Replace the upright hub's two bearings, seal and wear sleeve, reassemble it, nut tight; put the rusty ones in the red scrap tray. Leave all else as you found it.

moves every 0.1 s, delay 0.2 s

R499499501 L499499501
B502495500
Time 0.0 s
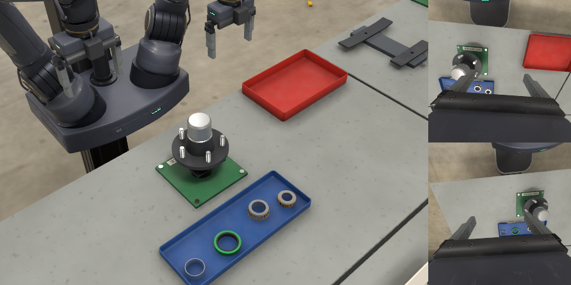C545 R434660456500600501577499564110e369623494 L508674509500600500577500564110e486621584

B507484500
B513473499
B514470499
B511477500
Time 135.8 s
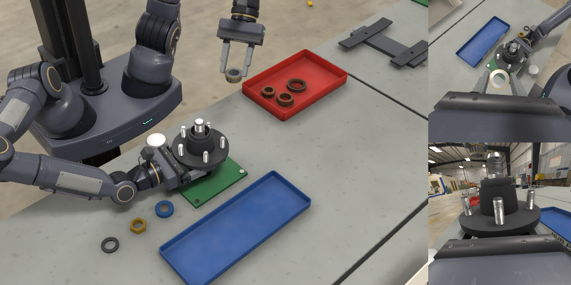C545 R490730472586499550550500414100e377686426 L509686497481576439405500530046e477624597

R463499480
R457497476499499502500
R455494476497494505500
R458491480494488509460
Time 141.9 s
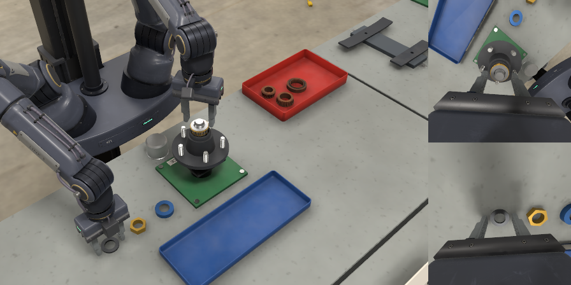C545 R434748412500600500576500565048e378645446 L488701470500600500405500530053e450626537

R500499501499500500490
R500499501499500500490 L500500502
R500499501500500500500 L500505502
R500499501 L500511501
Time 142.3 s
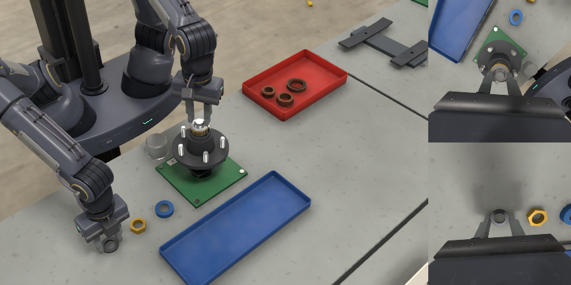C545 R434748412499600500576500565041e378645446 L488702470500600500405500530030e450626537

L500514501
L500514501
L500519501
L500521501
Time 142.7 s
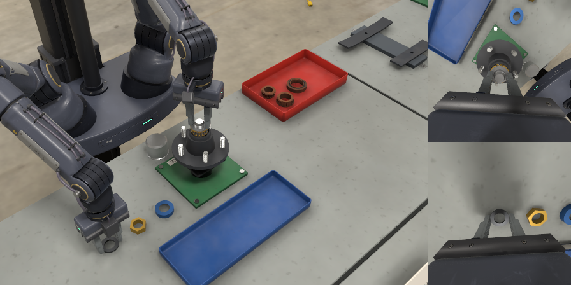C545 R434747413500600500576500565041e378645446 L488704470500600500405500530031e450626536

L500518501
hold
hold
hold
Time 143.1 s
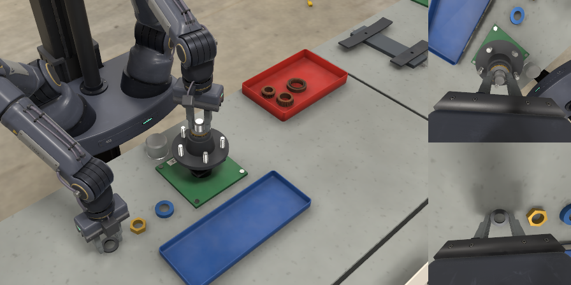C545 R434748413500600500576500565041e378645446 L488707470500600499405500530031e450626535

hold
R501499500
hold
R501499500
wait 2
R501485500 L500499501
R501470500 L501482501
R500456502 L503463506497500501500
R499449503 L506456515494500501528
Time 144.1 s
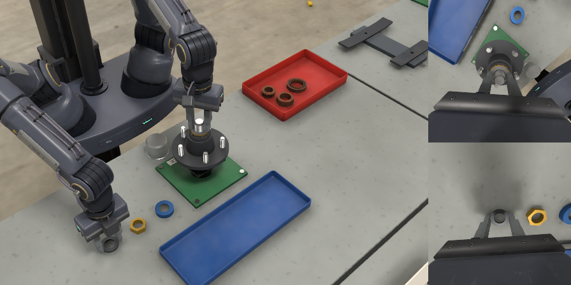C545 R434746412500600500576500565041e378645447 L488707470500600500405500530030e450627535

R500447502e491487514 L515468527489500503500
R501448502 L522483537485500505500
R504450506 L525490542483500505500
R509450511 L525491543483500505500
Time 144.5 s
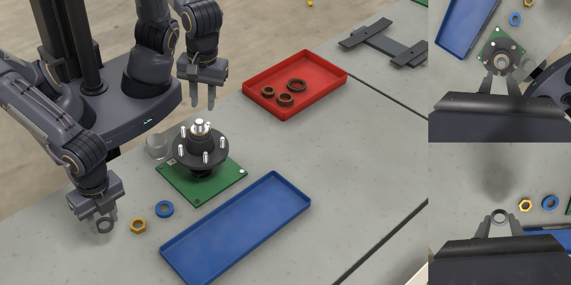C545 R434724412500600500576500565041e374638454 L492692476498600491405501530030e454621549

R515457517 L524491542484500505500
R521464523 L523491540484500505500
R526473529 L523492540484500505500
R530481534 L524491541484500505500e541538576
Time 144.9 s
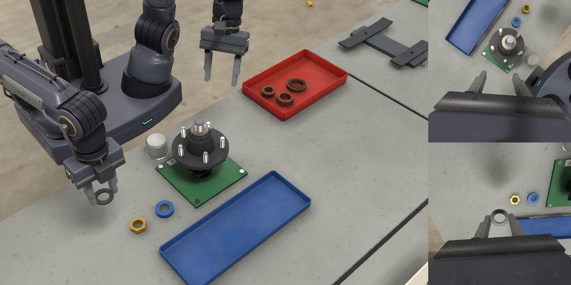C545 R438703416500600500576500565041e374633460 L503688494490594466405500530058e469619580

R533488537 L522491538485500505500
R533493538 L518491533487500504500
R533495538 L510494521492500503500
R534495539e524503500 L503497509497500501500
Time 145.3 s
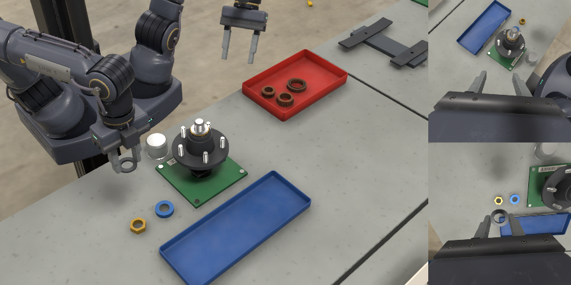C545 R452694431499600500576501565041e380632462 L513684511483581445405500530058e486634612

R535494539e526504500
R534495538
R534495539 L499500500500500500500
R533495539
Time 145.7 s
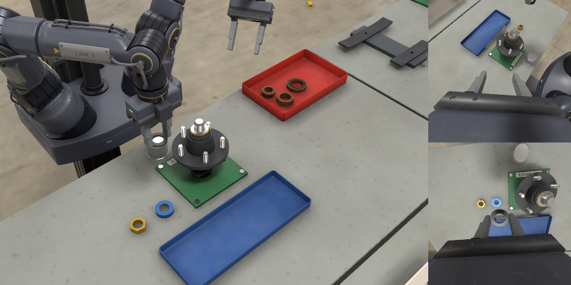C545 R467692447499600500576501565041e391633462 L516683516481577439405500531058e487639619

R531498536
R528504533
R519513523
R508520511
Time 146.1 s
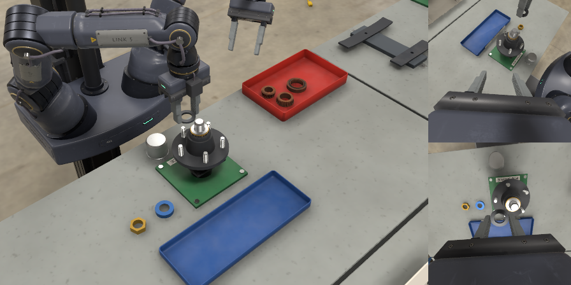C545 R483690464499600500576501565041e405634466 L516683516481577439405500531058e487639619

R501516503
R499506500
hold
hold
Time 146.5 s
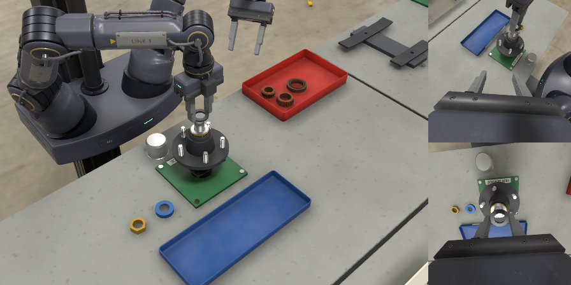C545 R488697471499600500576501565041e410636468 L516683516481577439405500531058e487639619

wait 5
R498500500 L497499499
R497500500
hold
R498499500
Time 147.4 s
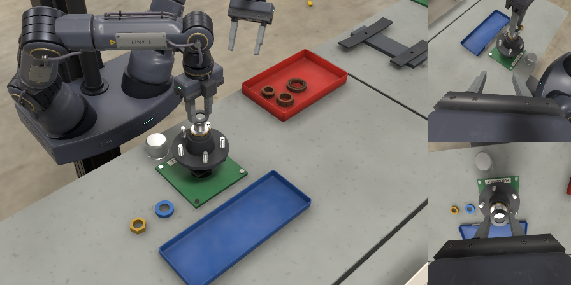C545 R488698471499600500576501565041e410636467 L516683516480577439405500531058e487639619

hold
hold
R498503500
R498508500
R498512500
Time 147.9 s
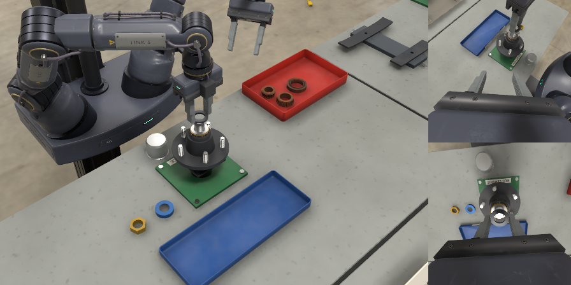C545 R488698470499600500576501565041e410636467 L516683516480577439405500531058e487639619

R498513500
R498513500
R498513500500500499513e501505494
R499509500e501504495
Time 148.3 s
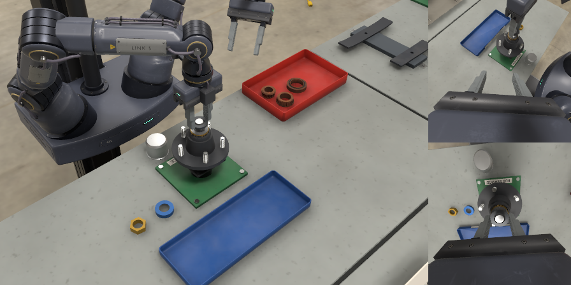C545 R488703470499600500576501565041e410637467 L516683516480577439405500531058e487639619

hold
R499500500500500500500
R498499500
hold
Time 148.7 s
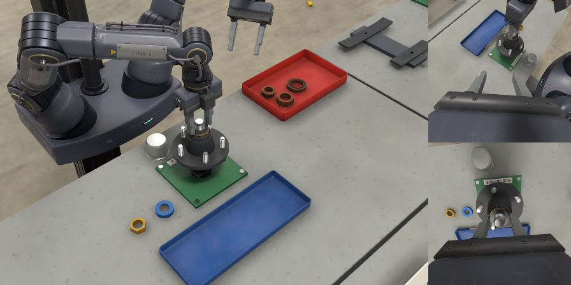C545 R488707470500600500576500565052e410638465 L516683516480577439405500531058e487639619

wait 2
R499485500
R498471499
R491466492500495500500
R484469483500489500500
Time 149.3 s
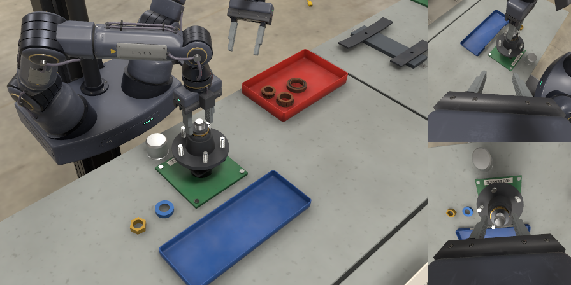C545 R488704470499600500576500565054e410637466 L516683516480577439405500531058e487639619

R476486473500483500500
R470502466500479500500
R468510463500477500500
R467511463500476501500e472503484
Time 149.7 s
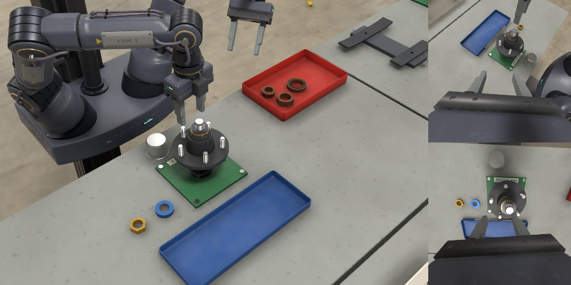C545 R482693463500600500565500576054e403635465 L516683516480577439405500531058e487639619

R468510463500476501500
R467511461499476500500
R468514464499475500500
R470517466500474501496
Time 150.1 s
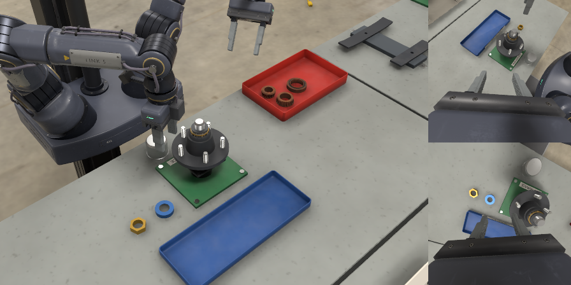C545 R468698447499600500534500594054e390636458 L516683516480577439405500531058e487639619

R471525468500471501500
R476532473500471500500
R482540481500471500500
R489544488500472500500e494518482
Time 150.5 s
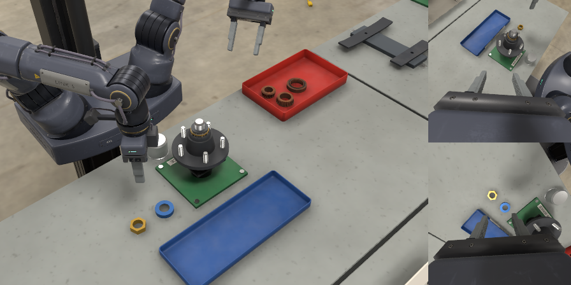C545 R455706431499600500494500600050e380638454 L516683516480577439405500531058e487639619

R495545495499478500500e499519482
R498544499499485500500
R499538500500492500500
R499528500500497500500
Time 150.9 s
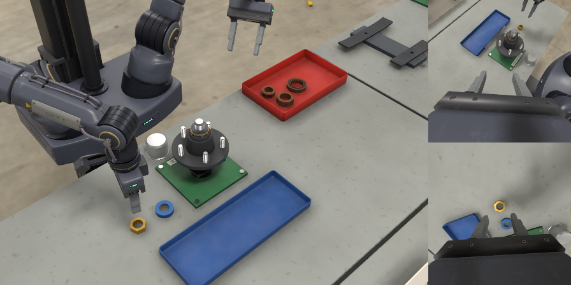C545 R449725425499600500456500590050e377645447 L516683516481577439405500531058e487639619

R499515501
R499504501
hold
hold
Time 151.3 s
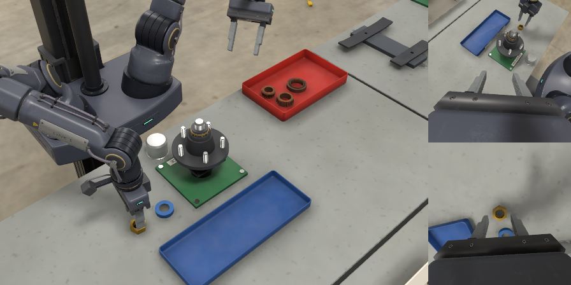C545 R449738425499600500449499586050e379649443 L516683516481577439405500531058e487639619

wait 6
R500500501
hold
hold
hold
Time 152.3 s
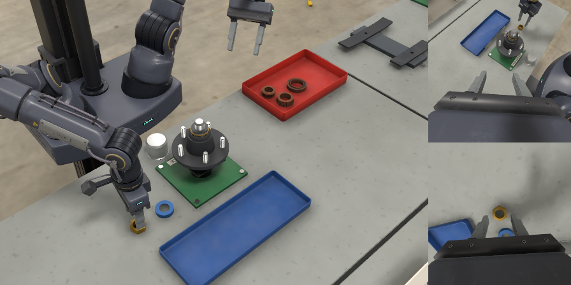C545 R449738425499600500449500586050e379649443 L516683516481577439405500531058e487639619

R500508501
R500517502
R500520501
R499518501500501500500
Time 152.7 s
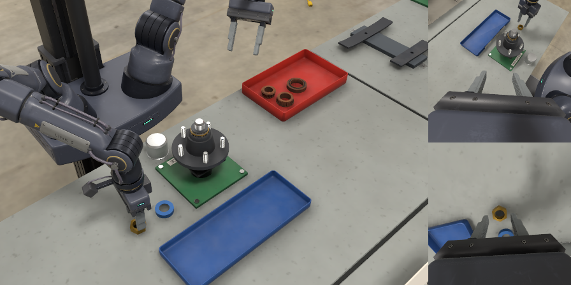C545 R450741425499600500449500586050e380650443 L516683516481577439405500531058e487639619

R499510501
hold
hold
R499499500500500499460
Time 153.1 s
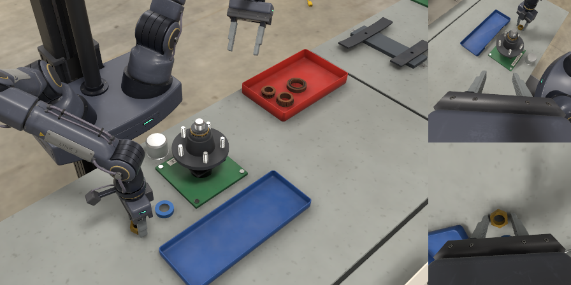C545 R450747425499600500450500587050e382653441 L516683516481577439405500531058e487639619

R499499500500500500460
R499499500500500500460
hold
R499500501500500500464
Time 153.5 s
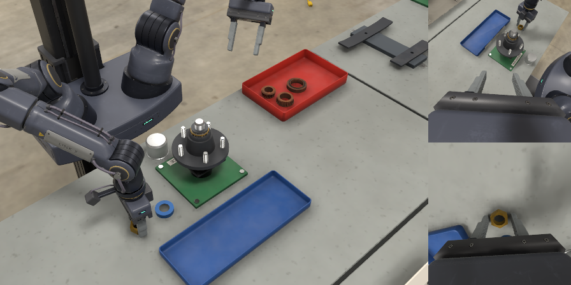C545 R450747425499600500450500587043e382653441 L516683516481577439405500531058e487639619

hold
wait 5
R499485500
R499469500500498500500
R500455501500487500500e490488509
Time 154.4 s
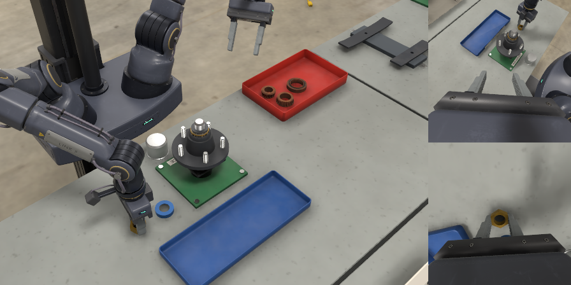C545 R450747425499600500450500587036e382653441 L516683516481577439405500531058e487639619

R500449501500475500500e489489508
R500446500500470500500e491489509
R501447501500470500500e494490508
R504447507500467500500e499492507
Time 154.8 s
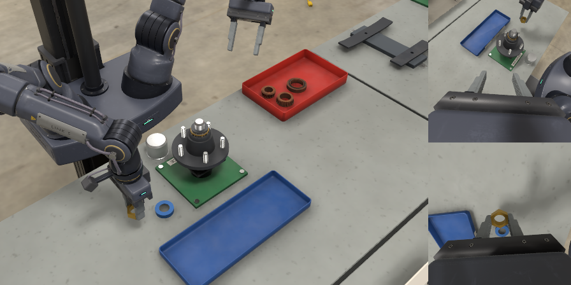C545 R450729425499600500434500575036e377647445 L516683516481577439405500531058e487639619

R509449512500464501500e504494506
R516456520500463501500e512497503
R523462529500461500500e519499501
R528473535500462500500e524502500
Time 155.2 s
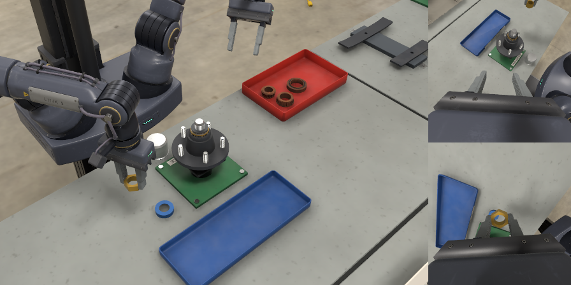C545 R452706428499600500406499533036e377643448 L516683516481577439405500531058e487639619

R531482539500465500500e530505500
R533488541500468500500
R534491543500469500500
R534493542500470500500
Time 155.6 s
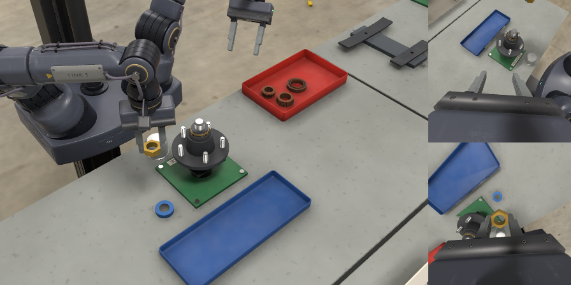C545 R464694442499600500403499477036e387644448 L516683516481577439405500531058e487639619

R532494540500471499500
R530498539500472499500
R526504534500476500500
R516513521500484500500e521512501
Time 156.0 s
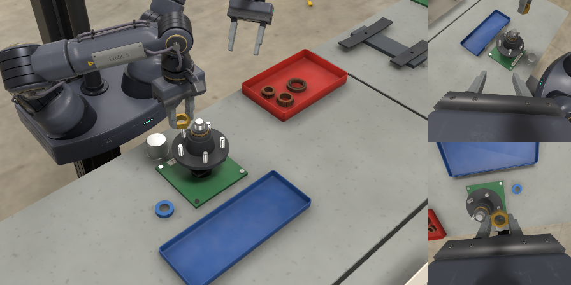C545 R480691460499600500424499435036e404646451 L516683516481577439405500530058e487639619

R506520509501493499500
R500514502
R498503500500500500500
hold
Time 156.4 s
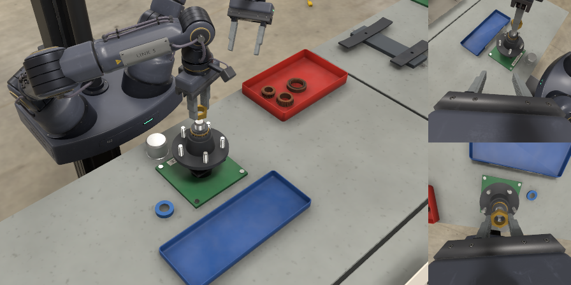C545 R488696470499600500443500418036e413651452 L516683516481577439405500530058e487639619

R499499500
hold
hold
hold
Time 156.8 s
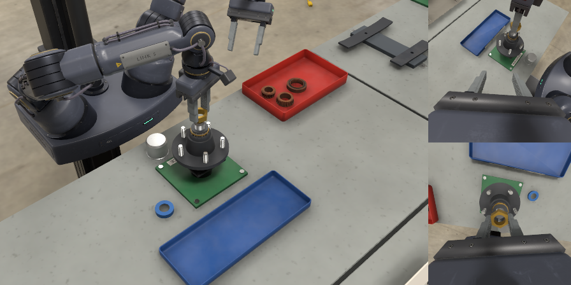C545 R488697471499600500443499418036e413651452 L516683516480577439405500531058e487639619

hold
hold
R498499500
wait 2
R498506500
R497512500
R497514499
R498511500500502500500
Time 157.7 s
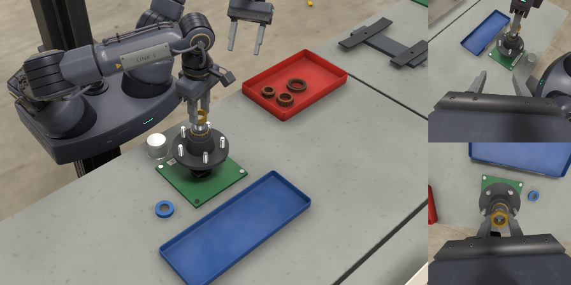C545 R488699470499600500443500418036e413651452 L516683516480577439405500531058e487639619

R498506500500512500500
R498502500500522499500
R498501500500526500500
R498501500500529500500
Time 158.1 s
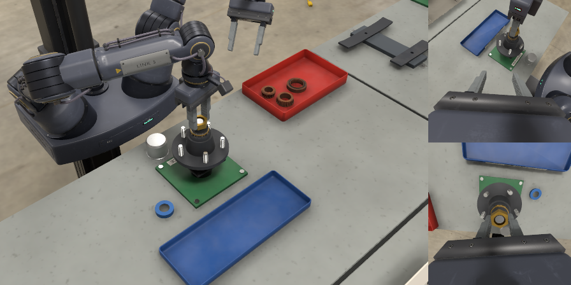C545 R488703470499600500433500425036e412652451 L516683516480577439405500531058e487639619

R498501500500539499500
R498501500500549499500e498493506
R498501500500552499500
R498501500500553499500
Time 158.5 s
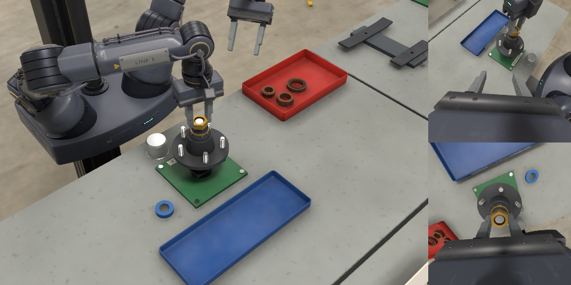C545 R488703470499600500405499469036e411649453 L516683516480577439405500531058e487639619

R499501500500554499500
R499501500500554499500
R499501500500553499500e499492508
R499501500500553499500
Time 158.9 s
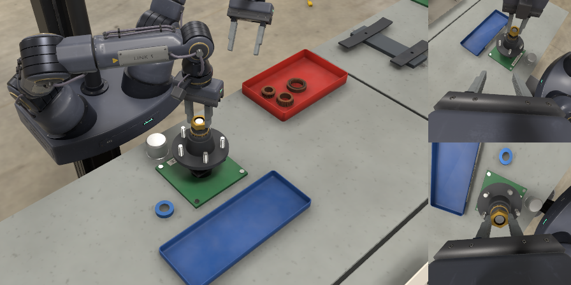C545 R488703470499600500412499547036e411645457 L516683516480577439405500531058e487639619

R499501500500554499500
R499501500499554499500
R499501500499553499500
R499501500499553499500e499493508
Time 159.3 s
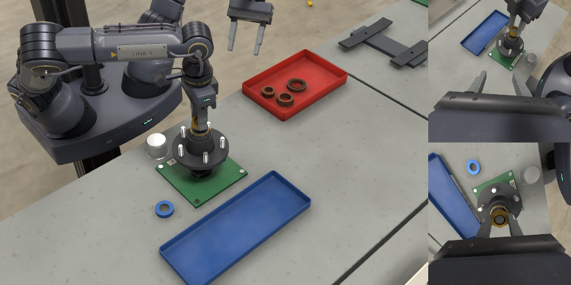C545 R488703470499600501472499596036e410641461 L516683516480577439405500531058e487639619

R499501500499553499500
R499501499499553499500
R499501499499553499500
R499501499499553500500
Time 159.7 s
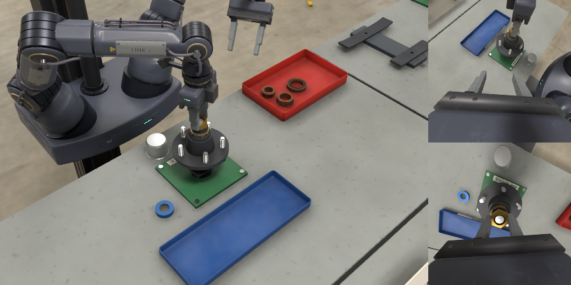C545 R488703470499600501550500587036e410638465 L516683516480577439405500531058e487639619

R498500499499554500500
R498500499499554500500
R498500499499554500500e501496509
R498500499499554500500
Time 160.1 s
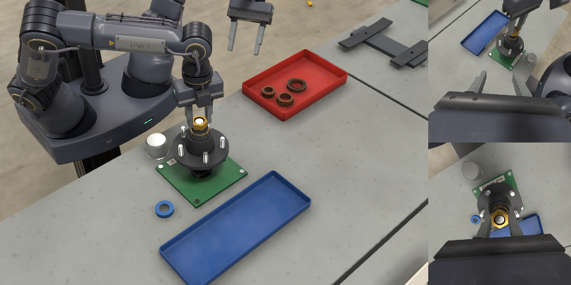C545 R488703470499600501597500525036e410634471 L516683516480577439405500531058e487639619

R498500499499553500500
R498500499499552500500
R498500499499553500500
R497500499499550500512
